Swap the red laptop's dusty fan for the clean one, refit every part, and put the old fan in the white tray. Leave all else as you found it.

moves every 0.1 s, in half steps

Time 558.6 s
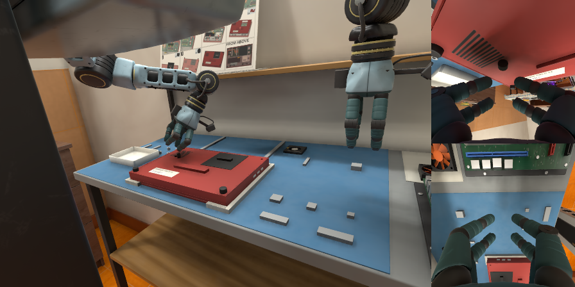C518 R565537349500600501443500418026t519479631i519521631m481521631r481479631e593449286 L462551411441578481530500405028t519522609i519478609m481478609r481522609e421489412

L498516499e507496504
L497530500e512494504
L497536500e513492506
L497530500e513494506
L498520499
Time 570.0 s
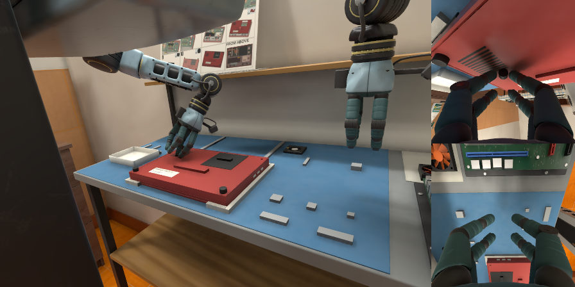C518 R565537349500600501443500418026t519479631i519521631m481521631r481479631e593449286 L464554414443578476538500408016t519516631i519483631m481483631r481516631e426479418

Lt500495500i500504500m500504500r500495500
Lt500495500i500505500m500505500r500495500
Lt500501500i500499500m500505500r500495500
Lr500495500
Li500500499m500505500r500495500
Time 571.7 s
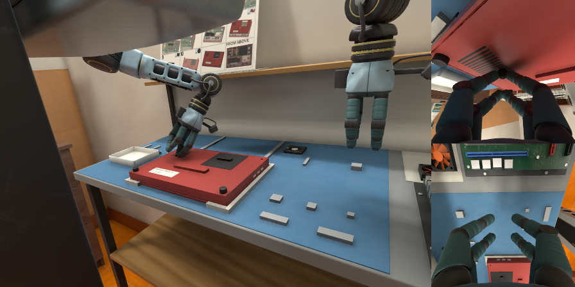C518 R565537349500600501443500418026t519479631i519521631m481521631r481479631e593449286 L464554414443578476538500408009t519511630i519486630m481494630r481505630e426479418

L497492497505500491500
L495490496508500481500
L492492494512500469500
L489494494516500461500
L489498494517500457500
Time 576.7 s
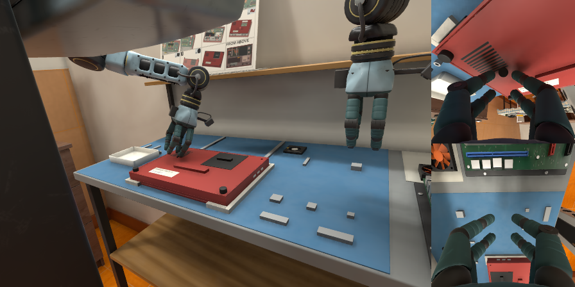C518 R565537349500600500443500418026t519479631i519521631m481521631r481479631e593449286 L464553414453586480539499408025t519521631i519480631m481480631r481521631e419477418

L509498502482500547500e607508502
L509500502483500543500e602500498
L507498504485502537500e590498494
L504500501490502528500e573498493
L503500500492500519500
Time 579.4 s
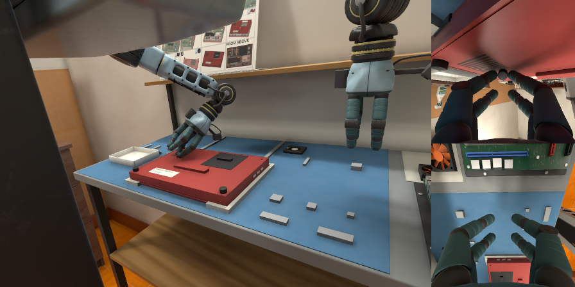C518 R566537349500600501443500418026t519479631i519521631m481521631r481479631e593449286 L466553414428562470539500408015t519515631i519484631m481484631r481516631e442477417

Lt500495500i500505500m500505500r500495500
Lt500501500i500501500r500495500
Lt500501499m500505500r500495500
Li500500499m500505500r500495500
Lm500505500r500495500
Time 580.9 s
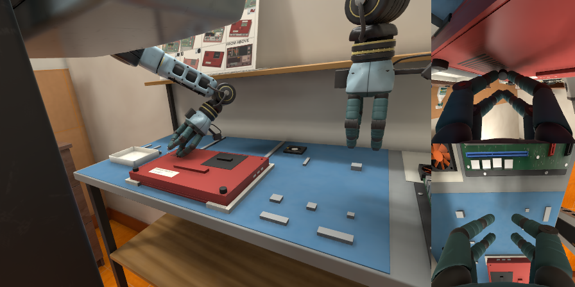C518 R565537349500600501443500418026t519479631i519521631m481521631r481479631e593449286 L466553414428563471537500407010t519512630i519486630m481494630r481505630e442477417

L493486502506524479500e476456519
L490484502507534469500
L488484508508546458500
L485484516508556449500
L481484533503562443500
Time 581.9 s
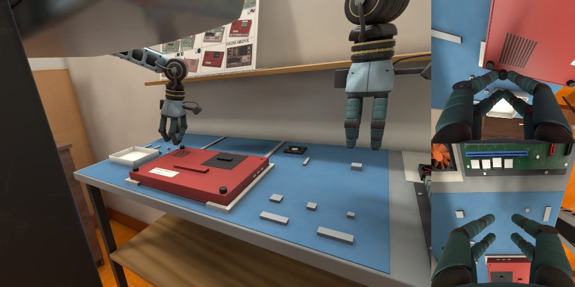C518 R565537349500600501443500418026t519479631i519521631m481521631r481479631e593449286 L459550434481598506462498407010t519512630i519486630m481494630r481505630e406459420

L466502614486548460500
L466504614488536470500
L472510598494524479500
L478518578496514486500
L485528550
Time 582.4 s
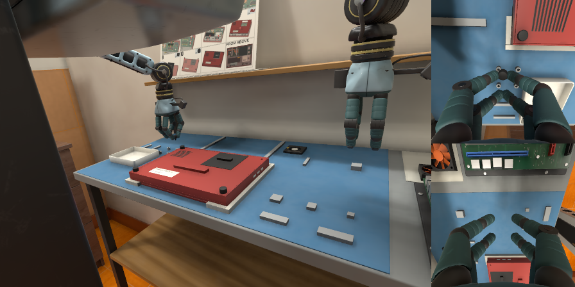C518 R565537350500600500443500418026t519479631i519521631m481521631r481479631e593449286 L454552454499600500443500418010t519512630i519486630m481494630r481505630e399459417

L491532526
L495526509
hold
hold
hold
hold
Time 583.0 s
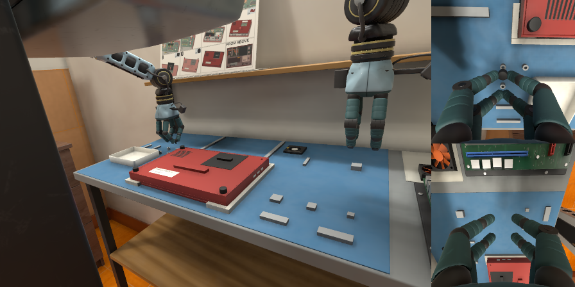C518 R565537349500600500443500418026t519479631i519521631m481521631r481479631e593449286 L454556456500600500443500418010t519512630i519486630m481494630r481505630e401461417

hold
hold
L503498497
hold
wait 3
L498514499500502500500
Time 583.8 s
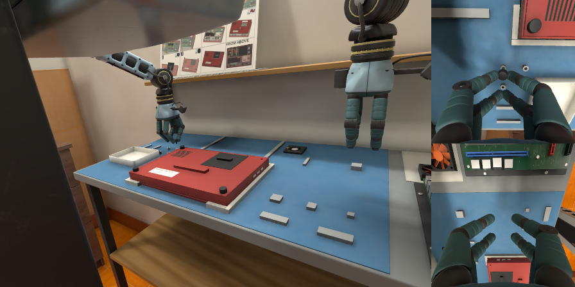C518 R565537349500600500443500418026t519479631i519521631m481521631r481479631e593449286 L454556456500600500443500418010t519512630i519486630m481494630r481505630e401461417

L498526499
L498530499
L498524499
L498516496
hold
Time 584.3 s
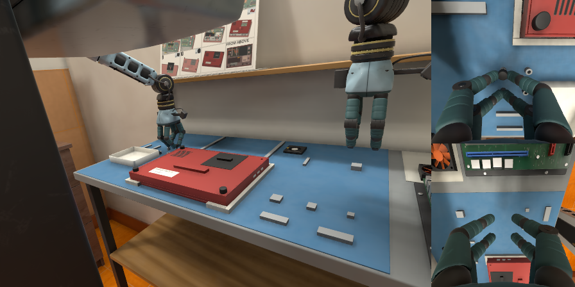C518 R565537350500600500443500418026t519479631i519521631m481521631r481479631e593449286 L454561456500600500442500418010t519512630i519486630m481494630r481505630e403463418

L500502497
hold
hold
Lt500492497i500514495m500512494r500488494
Lt500497499i500505498m500504498r500496498
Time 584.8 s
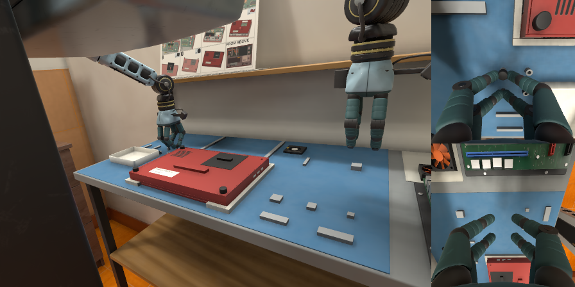C518 R565537349500600500443500418026t519479631i519521631m481521631r481479631e593449286 L454561456500600500442500418010t519513630i519486630m481494630r481505630e403463418

Lt500501500i500499500m500499500r500501500
Lt500503500i500497500m500497500r500503500
Lt500505500i500495500m500495500r500505500
L498500499t500508500i500493500m500489500r500512500
Lt500504501i500496501m500490501
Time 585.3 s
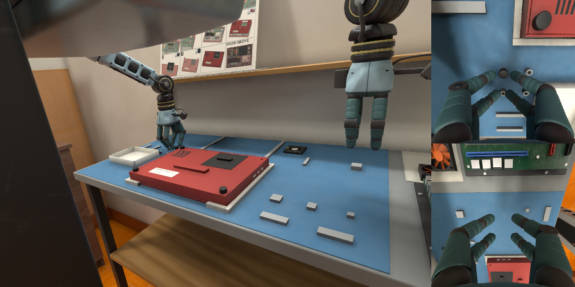C518 R565537349500600500443500418026t519479631i519521631m481521631r481479631e593449286 L454561456500600500442500418024t519520630i519480631m481486630r481514630e403463418

Li500499501m500492501
Li500501500
L500498497r500502501
hold
L500496497m500499500
L500494497
L500488497
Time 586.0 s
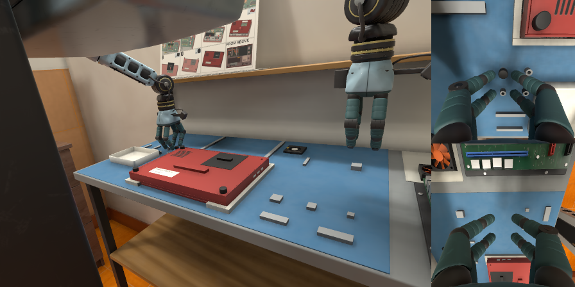C518 R565537349500600500443500418026t519479631i519521631m481521631r481479631e593449286 L454561456500600500442500418023t519520631i519480631m481481631r481520631e403463418

L498480499
L498470499
L500460500
L500458497
L500462497
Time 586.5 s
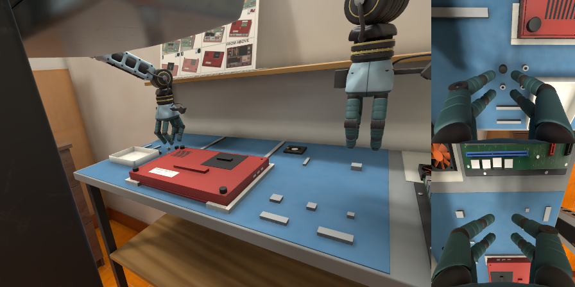C518 R565537349500600500443500418026t519479631i519521631m481521631r481479631e593449286 L454556456500600500442500418023t519520631i519480631m481480631r481520631e400461417

L501474498
hold
hold
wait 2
Lt500501500i500499500r500501500
Lt500507502i500493502m500493502r500507502
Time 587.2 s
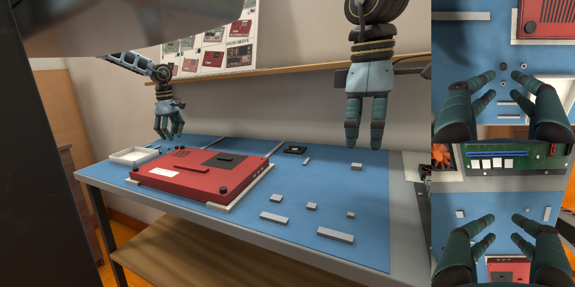C518 R565537349500600500443500418026t519479631i519521631m481521631r481479631e593449286 L454552456500600500442500418024t519520631i519480631m481480631r481520631e399460417

Lt500522504i500478504m500478504r500522504
Lt500534502i500464502m500464502r500536502
Lt500537498i500462498m500461498r500538498
Lt500525496i500472496r500528496
Lr500515496
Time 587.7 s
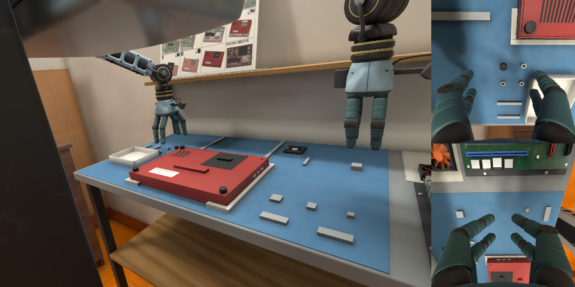C518 R565537349500600500443500418026t519479631i519521631m481521631r481479631e593449286 L454552456500600500442500418105t519562633i519440633m481440633r481560633e399460417

hold
hold
L504492485t500495500i500506500m500505500r500495500
L510488469t500489500i500512500m500511500r500488500
L520484444t500489500i500512500m500511500
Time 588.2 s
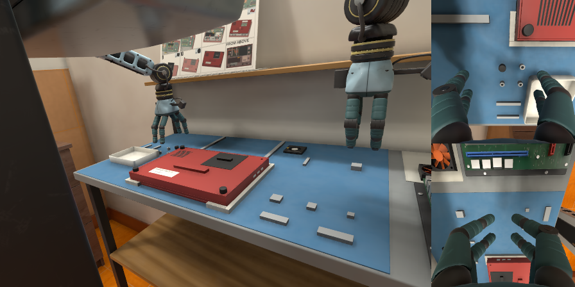C518 R565537350500600500443500418026t519479631i519521631m481521631r481479631e593449286 L454552455500600500442500418109t519562632i519437631m481437632r481563631e399459417

L530484422t500490499i500511499m500510499r500490499
L538486402t500490499i500511499m500510499r500490499
L547486389t500489496i500511495m500511497r500489497
L549488380t500488488i500513488m500512490r500488490
L550490375t500483483i500518483m500515485r500484485e516500508
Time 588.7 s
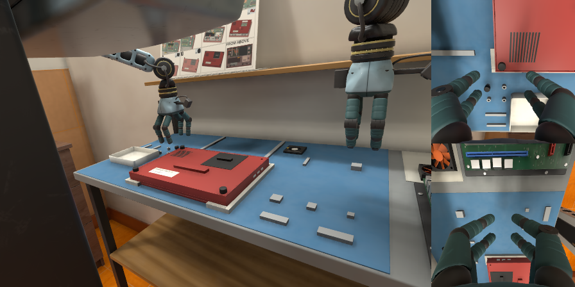C518 R565537349500600500443500418026t519479631i519521631m481521631r481479631e593449286 L462549436500600501442500418067t519541627i519458627m481457628r481543628e397459416

L551492374t500486485i500515485m500515484r500484484
L551492374t500490489i500511488m500512487r500488487
L550494373t500491494i500508493m500509491r500491491
L550496373t500496497i500507496m500508495r500492495
L550498373t500497499i500502498m500502498r500498498
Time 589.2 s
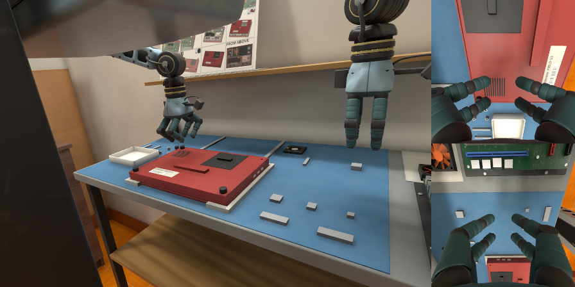C518 R565537349500600500443500418026t519479631i519521631m481521631r481479631e593449286 L473548410500600501442500418031t519523609i519476610m481475610r481525610e404461419

L551500374t500498500i500503499m500503499r500498499
L550502373t500499499m500502499r500498499e590528516
L551504374t500497498i500506497m500507497r500493497
L550506373t500498499i500502499m500503499r500497499
L550508373t500500501i500499500m500501500r500500501
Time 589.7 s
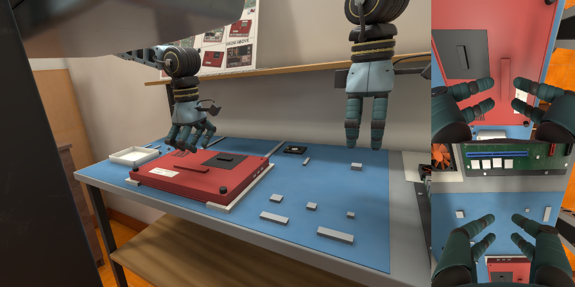C518 R565537349500600500443500418026t519479631i519521631m481521631r481479631e593449286 L483549385499600501442500418023t519520608i519481608m481480608r481519608e422467422

L549510377r500502501
L546510383m500499501
L540512394
L535514407i500500501
L523520434
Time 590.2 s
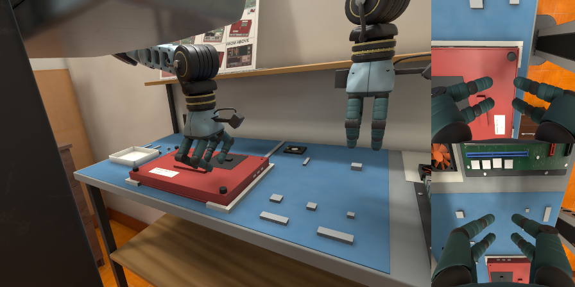C518 R566537349500600500443500418026t519479631i519521631m481521631r481479631e593449286 L492551364499600501442500418026t519521609i519479608m481480609r481521609e444477417

L513524462
L504520483
L499512494
hold
hold
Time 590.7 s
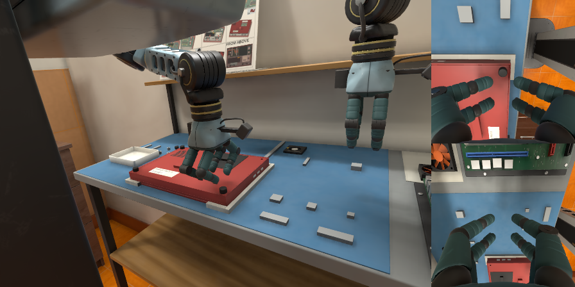C518 R566537349500600501443500418026t519479631i519521631m481521631r481479631e593449286 L495555357500600500442500418026t519521609i519479609m481479609r481521609e448480414

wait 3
L497500500
hold
hold
L497516500
L497532500
L497538500
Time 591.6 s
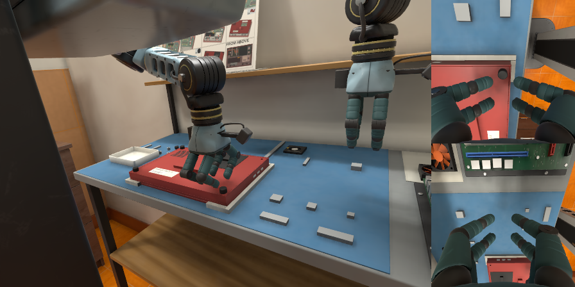C518 R566537349500600501443500418026t519479631i519521631m481521631r481479631e593449286 L495557357500600500442500418026t519521609i519479609m481479609r481521609e448481414

L497534500500500500500
hold
hold
L498502499
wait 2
Lt500495500i500505500m500505500r500495500
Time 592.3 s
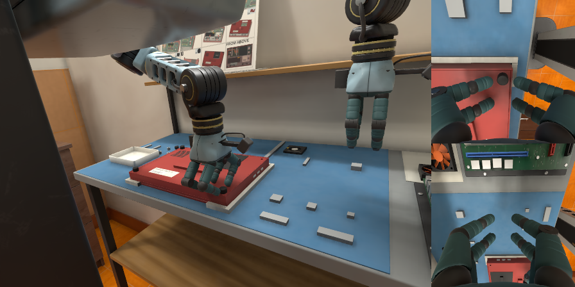C518 R566537349500600501443500418026t519479631i519521631m481521631r481479631e593449286 L495561357500600500442500418026t519521609i519479609m481479609r481521609e448483413

hold
Lt500495500i500505500m500505500r500495500
Lt500495500i500505500m500505500r500495500
Lt500495500i500505500m500505500r500495500
Lt500495500i500505500m500505500r500495500
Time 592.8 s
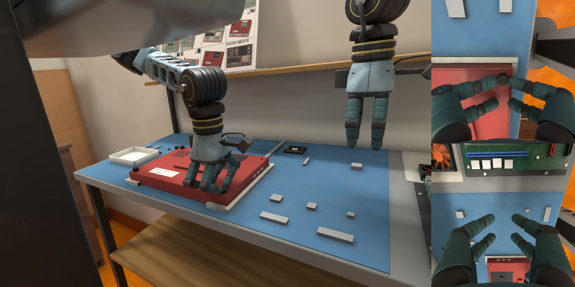C518 R566537349500600501443500418026t519479631i519521631m481521631r481479631e593449286 L495561357500600500442500418012t519514609i519486609m481487609r481514609e448483413

Lt500499500i500500499m500505500r500495500
Lm500505500r500495500
Lt500501499m500505500r500495500
Lm500505500r500495500
Lt500496498i500504498m500503498r500497498
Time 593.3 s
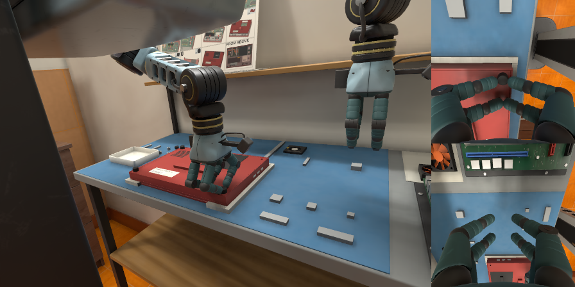C518 R566537349500600501443500418026t519479631i519521631m481521631r481479631e593449286 L495561357500600500442500418012t519514609i519485609m481494610r481507609e448483413

Li500505498m500503497
Lr500497497
hold
Li500504498
Lm500503498
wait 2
L497500500
L498498499t500498499
L498496499
L498496499t500498499r500497498
Lt500497499i500504498m500504498r500496498
L498496499t500497498m500505497r500495497
Lt500496498i500505497
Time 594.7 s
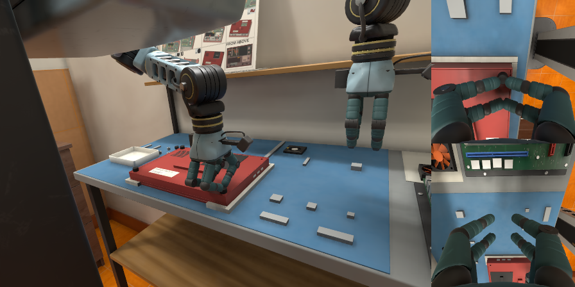C518 R566537349500600501443500418026t519479631i519521631m481521631r481479631e593449286 L495560357500600500442500418005t519510609i519489608m481495608r481506608e448483413

Lt500496497i500506496m500506496r500494496
Lt500495497r500493496
Li500508495m500507495r500493495
Lt500494496i500508494m500508494
Li500509494r500492494
Li500510493m500509494r500491494
Lt500493495i500510492m500509493r500491493
L497496500
Lt500492494i500511491m500510492r500490492
hold
Li500513490m500511491r500489491
Lt500491493m500512490r500488490
Li500514489
Lt500490492i500514488m500513489r500487489
hold
Lt500489491i500515487m500514488r500486488
L498496499
L498494499i500516486m500515487r500485487
L498492499
Lt500488490i500517484m500515486r500485486
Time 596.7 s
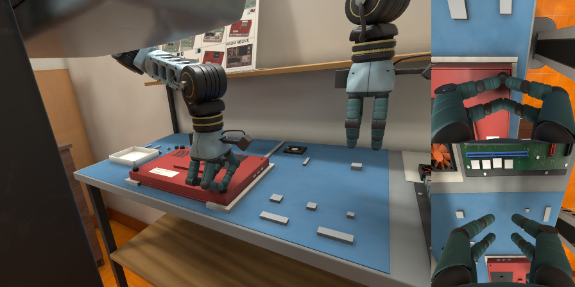C518 R566537349500600501443500418026t519479631i519521631m481521631r481479631e593449286 L495560357500600500442500418005t519510609i519489609m481495608r481505608e448482413

L497492500
hold
L497496500
hold
hold
L498498499
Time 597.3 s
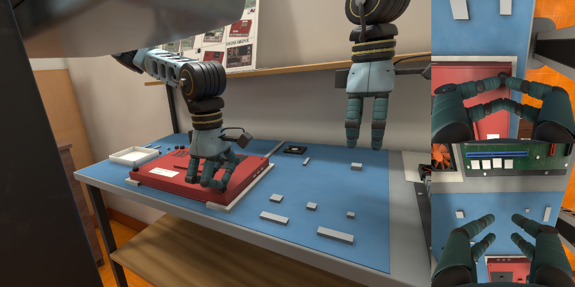C518 R566537349500600501443500418026t519479631i519521631m481521631r481479631e593449286 L495559357500600500442500418005t519510609i519489609m481495608r481505608e448482413

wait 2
Lt500494495i500510492m500509493r500492493
L497500500t500500501i500501500m500501500r500501500
Lt500502500i500498500m500498500r500502500
Lt500505500i500495500m500496500r500504500
Lt500511500i500489500m500487500r500512500
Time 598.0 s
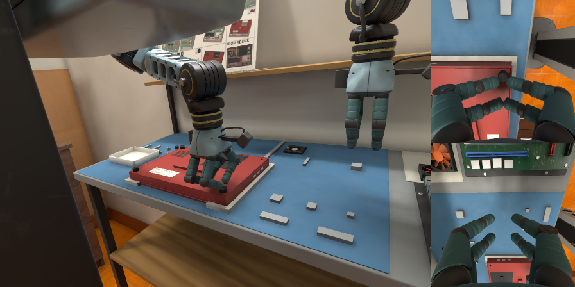C518 R566537349500600501443500418026t519479631i519521631m481521631r481479631e593449286 L495559357500600500442500418011t519514609i519486609m481492609r481509609e448482413

Lt500509500i500492500m500486500r500512500
L498498499r500510500
L497494497i500498500r500505500
L498490499
L497484500
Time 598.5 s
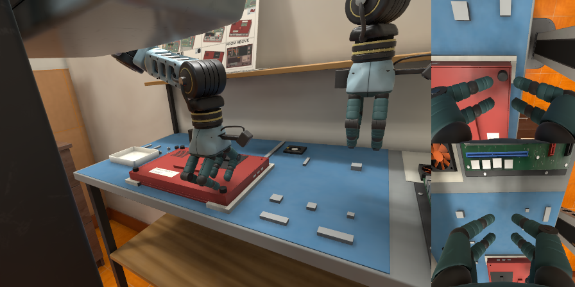C518 R566537349500600501443500418026t519479631i519521631m481521631r481479631e593449286 L495558357500600500442500418026t519521609i519479609m481479609r481520609e448482413

L491468505
L480456512
L449454534
L419464555
L394474573
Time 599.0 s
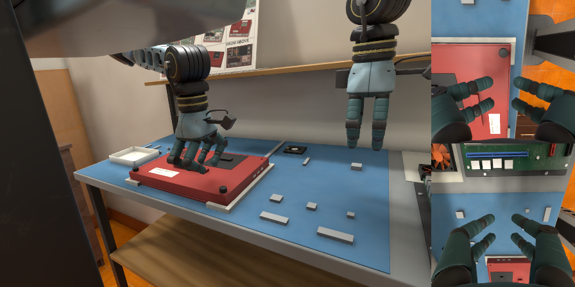C518 R566537349500600501443500418026t519479631i519521631m481521631r481479631e593449286 L487550363500600500442500418026t519521609i519479609m481479609r481521609e440476418

L380484580
L373488583
L372492584
L374498585500498503500
L376504585
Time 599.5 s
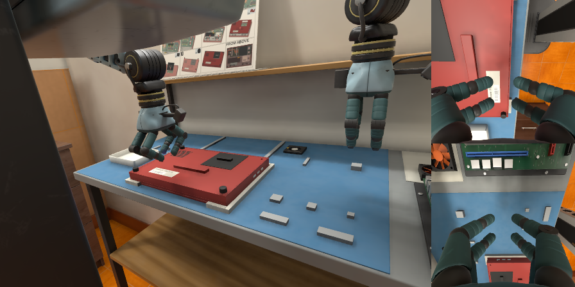C518 R565537349500600501443500418026t519479631i519521631m481521631r481479631e593449286 L464548379500600500442500418026t519521609i519479609m481479609r481521609e405465418

L373508583
L373510580
L380510575
L394512566
L425522547502500501500
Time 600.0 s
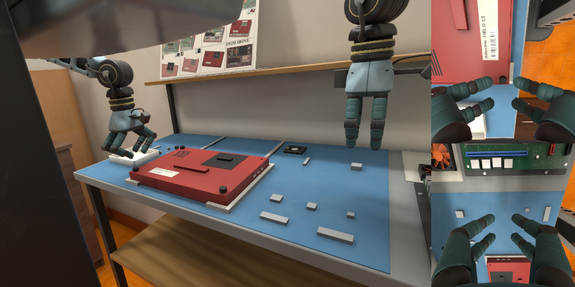C518 R565537349500600501443500418026t519479631i519521631m481521631r481479631e593449286 L438551397500600499443499418026t519521609i519479609m481479609r481521609e374457397

L457530527
L480526512
hold
hold
hold
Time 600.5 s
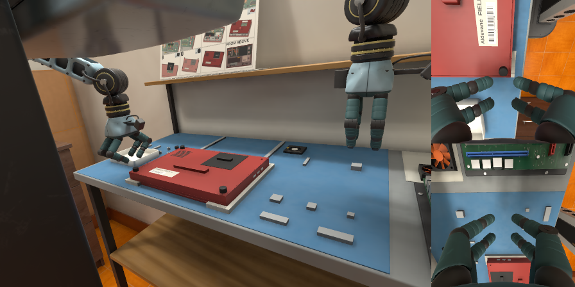C518 R565537350500600500443500418026t519479631i519521631m481521631r481479631e593449286 L435555399500600500443499418026t519521609i519479609m481479609r481521609e372456394

hold
hold
hold
L501500498
hold
hold
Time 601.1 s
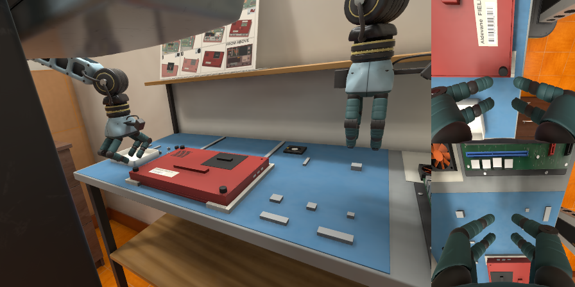C518 R565537349500600500443500418026t519479631i519521631m481521631r481479631e593449286 L435555399499600500443499418026t519521609i519479609m481479609r481521609e372456395

hold
L501516496
L501532496501500498500
L500538497
L501532498
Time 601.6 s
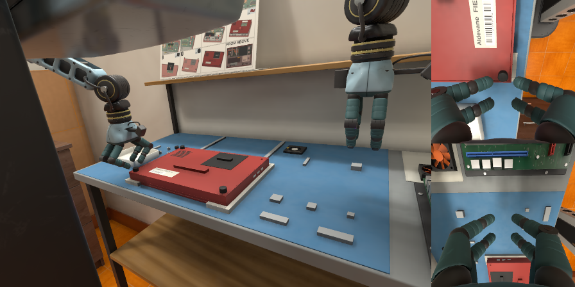C518 R565537349500600500443500418026t519479631i519521631m481521631r481479631e593449286 L435559399500600500443500418026t519521609i519479609m481479609r481521609e374457397

hold
L500508497
hold
hold
hold
Lt500495500i500505500m500505500r500495500
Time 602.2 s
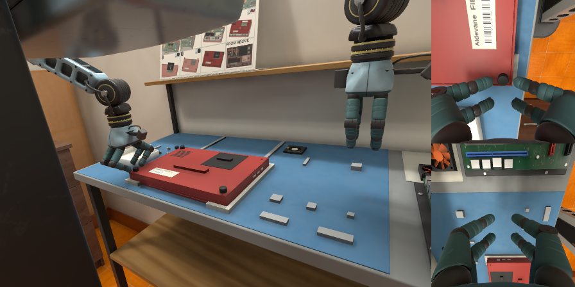C518 R565537349500600500443500418026t519479631i519521631m481521631r481479631e593449286 L435561399500600500443500418026t519521609i519479609m481479609r481521609e375458399

hold
Lt500495500i500505500m500505500r500495500
Lt500495500i500505500m500505500r500495500
Lt500495500i500505500m500505500r500495500
Lt500495500i500505500m500505500r500495500
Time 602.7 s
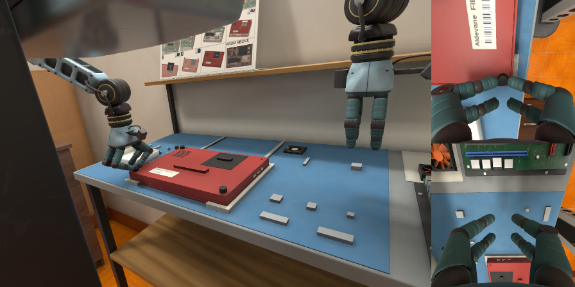C518 R565537349500600500443500418026t519479631i519521631m481521631r481479631e593449286 L435561399500600500443500418011t519513609i519486609m481486609r481514609e375458399

Lt500499500i500505500m500505500r500495500
Lt500501499i500500499m500505500r500495500
Lt500501499i500499499m500505500r500495500
Lm500505500r500495500
Lt500497498i500505497m500503497r500497497
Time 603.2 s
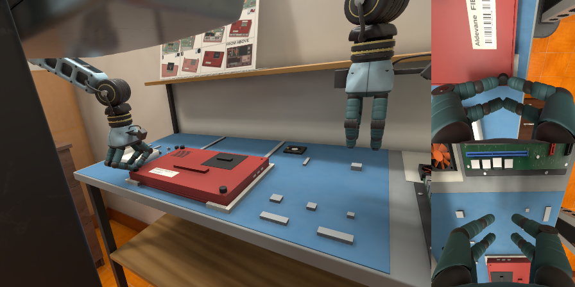C518 R565537349500600500443500418026t519479631i519521631m481521631r481479631e593449286 L435561399500600500443500418010t519513609i519487609m481493609r481507609e375458399

Lm500502497r500498497
Lt500497499
hold
Li500504499m500503499r500497499
L498502499t500498499i500505498m500503498r500497498
Lt500497499m500504498r500496498
Lt500497498i500506497m500505497r500496497
hold
L498500499t500496498i500507496m500505496r500494496
L498498499i500508496m500506496
L498496499t500495497i500509495m500506495r500493495
Li500509494m500507495
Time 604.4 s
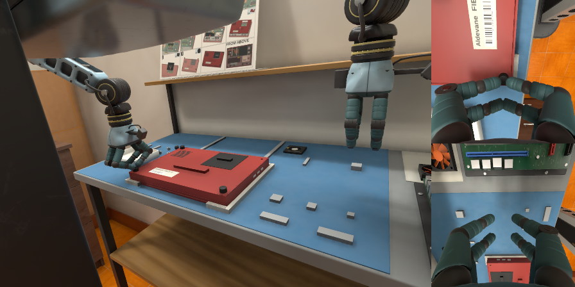C518 R565537349500600500443500418026t519479631i519521631m481521631r481479631e593449286 L435561399500600500443500418005t519511608i519490609m481494607r481505607e375458399

L498496499t500493496i500510493r500492495
Lt500493495i500510492m500508494r500492494
L498496499i500511492m500509494r500491494
L498496499t500492494i500512491m500510493r500491493
Li500513490m500510492r500490492
hold
Lt500491493i500514489m500511491r500489491
hold
Lt500490492i500515487m500512490r500488490
hold
Lt500489492i500516486m500513489r500487489
hold
Lt500488491i500517485m500514488r500486488
L498496499
Lt500488490i500518483m500515487r500485487
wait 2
L498494499
hold
L498492499
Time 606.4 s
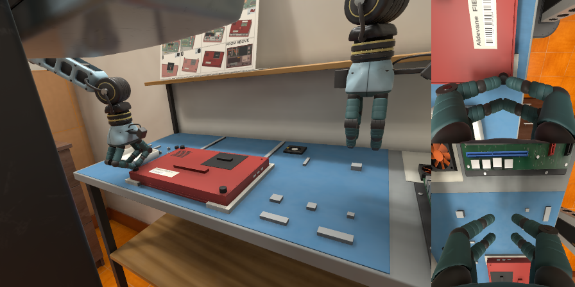C518 R565537349500600500443500418026t519479631i519521631m481521631r481479631e593449286 L435560399500600500443500418005t519511609i519490609m481495607r481505607e375457398

L500494497
hold
L500496497
L498496499
L498496499
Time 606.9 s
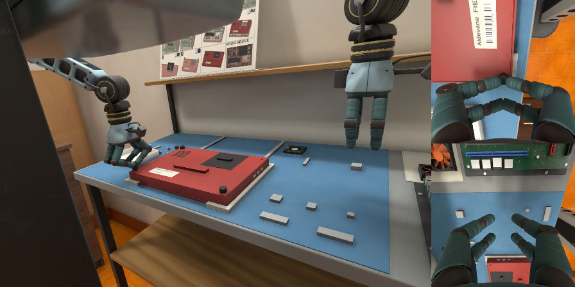C518 R565537349500600500443500418026t519479631i519521631m481521631r481479631e593449286 L435559399500600500443500418005t519511609i519490609m481495607r481505607e374457397

L498496499
L500496497
hold
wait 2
L498500499
L498502499
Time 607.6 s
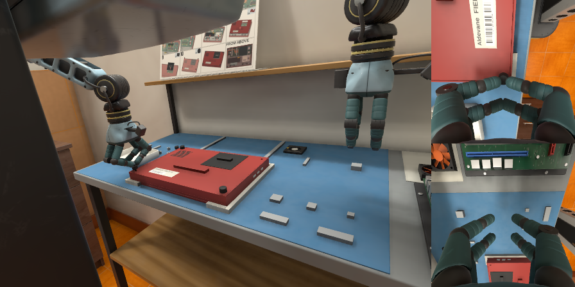C518 R565537349500600500443500418026t519479631i519521631m481521631r481479631e593449286 L435558399500600500443500418005t519511609i519490609m481495607r481505607e374457397

hold
L501502498
hold
hold
hold
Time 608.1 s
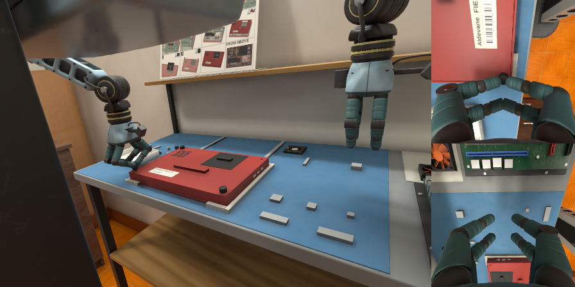C518 R565537349500600500443500418026t519479631i519521631m481521631r481479631e593449286 L435559399500600500443500418005t519511609i519490609m481495608r481505608e374457398

Lt500491493i500515487m500512490r500488490
Lt500497498i500506496m500504497r500496497
L498500499t500501500i500499500m500499500r500501500
Lt500503500i500496500m500497500r500503500
Lt500506500i500494500m500495500r500505500
Lt500510500i500489500m500487500r500513500
Lt500507500i500492500r500512501
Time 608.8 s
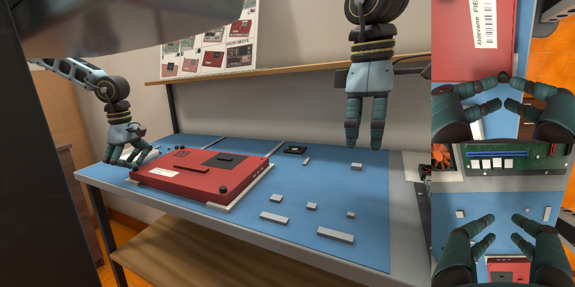C518 R565537349500600500443500418026t519479631i519521631m481521631r481479631e593449286 L435559399500600500443500418014t519515609i519486609m481491608r481509608e374457398

Lm500491501r500510501
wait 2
Lm500498500
Lm500499500
hold
L500498497
hold
L500496497
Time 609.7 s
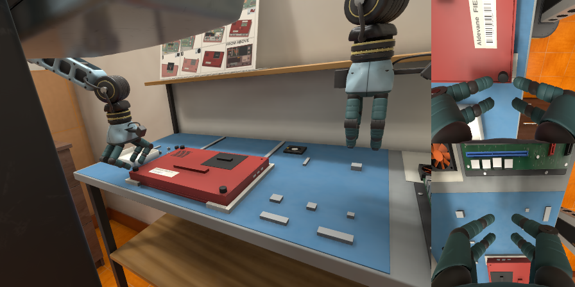C518 R565537349500600500443500418026t519479631i519521631m481521631r481479631e593449286 L435559399500600500443500418026t519521609i519479610m481479609r481521609e374457397

L498494499
L498490499
L500484500
L505468504
L513454516
